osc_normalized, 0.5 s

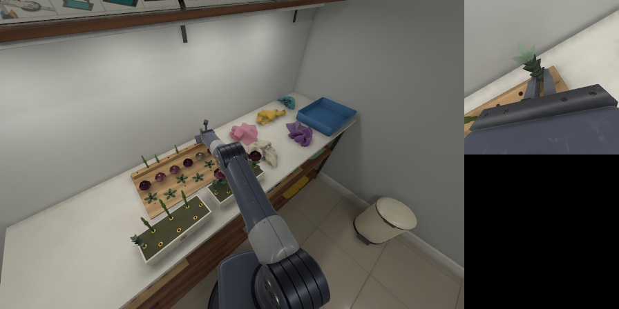R 865 239 59, 73 22 -64, 29 -96 1, 11. Base. Camera 22 145 774, 68 -8 -72, -11 -99 0

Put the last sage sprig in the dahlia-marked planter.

[-0.001, 0.001, 0.166, 0.000, 0.000, 0.000, 1.00, 0.000, 0.000, 0.000]
